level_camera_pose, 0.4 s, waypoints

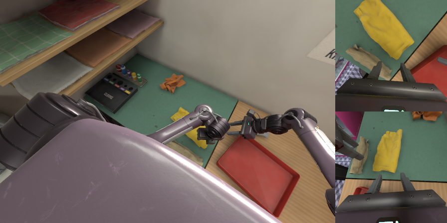R 341 679 289, -54 80 25, 46 3 89, 52. L 193 683 237, 1 99 14, 100 0 -4, 52. Base. Head 35 59. Camera 834, 0 86 51, 100 0 0
R585670322446580525546503589052 L548671309501599514600500496052 B500500500 E500500

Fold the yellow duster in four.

R584670325445581522537500593052 L548670309500599514600500500052
